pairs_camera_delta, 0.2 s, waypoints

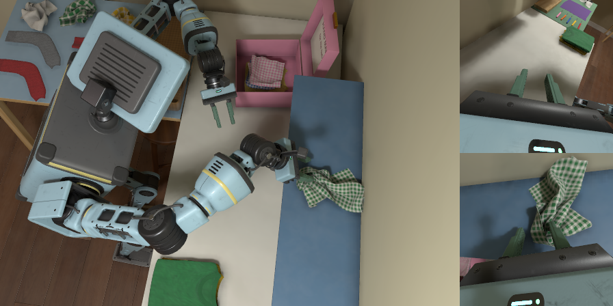R 218 46 1366, 71 26 66, 7 90 -43, 50. L -14 -102 1608, 24 95 17, -96 26 -11, 36. Base. Camera 2399, -1 -44 -90

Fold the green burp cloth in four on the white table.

R: position x=+3 y=+3 z=+6 | L: position x=+0 y=+0 z=+0
